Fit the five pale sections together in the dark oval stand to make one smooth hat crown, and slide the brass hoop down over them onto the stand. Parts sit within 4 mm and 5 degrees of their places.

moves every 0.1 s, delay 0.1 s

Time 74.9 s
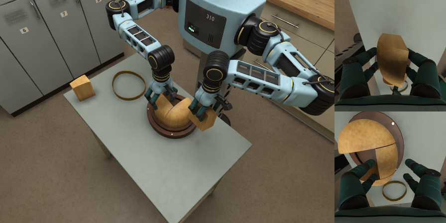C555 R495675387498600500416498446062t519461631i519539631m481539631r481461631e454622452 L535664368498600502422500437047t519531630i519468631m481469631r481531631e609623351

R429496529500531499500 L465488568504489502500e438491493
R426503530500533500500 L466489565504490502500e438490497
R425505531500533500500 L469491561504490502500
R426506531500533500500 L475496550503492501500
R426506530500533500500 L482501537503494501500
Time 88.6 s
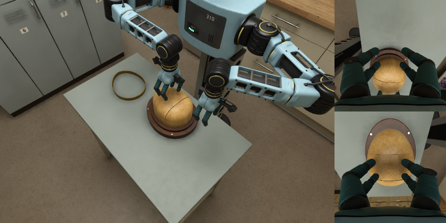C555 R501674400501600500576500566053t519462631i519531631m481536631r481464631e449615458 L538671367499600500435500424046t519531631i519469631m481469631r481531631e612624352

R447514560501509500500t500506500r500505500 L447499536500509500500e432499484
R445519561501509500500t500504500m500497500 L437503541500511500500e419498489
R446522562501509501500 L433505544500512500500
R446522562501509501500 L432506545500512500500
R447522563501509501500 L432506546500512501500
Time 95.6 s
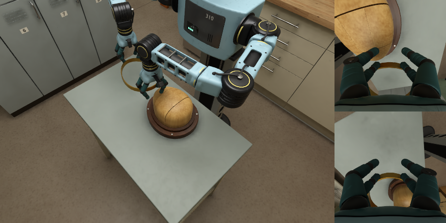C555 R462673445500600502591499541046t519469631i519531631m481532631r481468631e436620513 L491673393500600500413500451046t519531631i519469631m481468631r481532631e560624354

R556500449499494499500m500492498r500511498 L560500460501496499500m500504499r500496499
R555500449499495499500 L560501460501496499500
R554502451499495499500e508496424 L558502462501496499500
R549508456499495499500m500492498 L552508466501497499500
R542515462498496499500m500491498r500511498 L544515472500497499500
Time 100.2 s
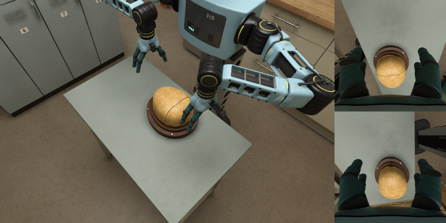C555 R483663429502600501586498551112t519434631i519566631m481565631r481434631e436614489 L532664359501600502417502444112t519566631i519434631m481434631r481566631e607622351

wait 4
L500500502
R500500502
hold
hold
hold
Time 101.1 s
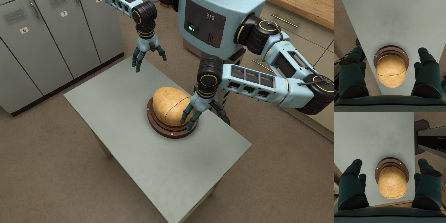C555 R483663429502600502586497551112t519434631i519566631m481565631r481434631e436613489 L532664359501600502417502444112t519566631i519434631m481434631r481566631e607622350

hold
L500499501
hold
hold
hold
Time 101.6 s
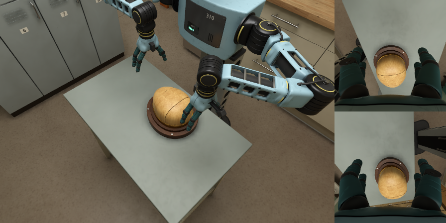C555 R483663429502600502586497550112t519434631i519566631m481565631r481434631e436614489 L532663359501600502417502444112t519566631i519434631m481434631r481566631e606621350

hold
hold
hold
hold
hold
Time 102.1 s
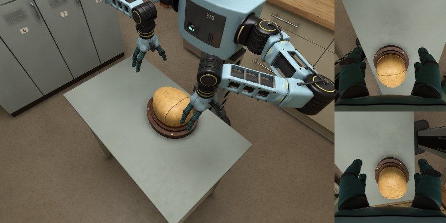C555 R483663429502600502586497550112t519434631i519566631m481565631r481434631e436614489 L532663359501600502417502444112t519566631i519434631m481434631r481566631e606621350

done
